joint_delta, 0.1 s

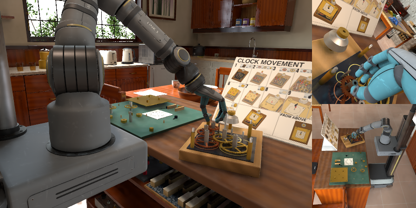R joints -64 36 -70 130 6 10 56, 453 -85 93, 9 -1 -100, 58 -81 6, 16, tips 13 25 104, 20 53 105, 6 53 105. Torso joints 590. Base. Camera -146 -468 323, 66 71 -26, 74 -68 1

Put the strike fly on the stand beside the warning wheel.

R311457360529464550488499t500501500i500500500m500501500 B500500500
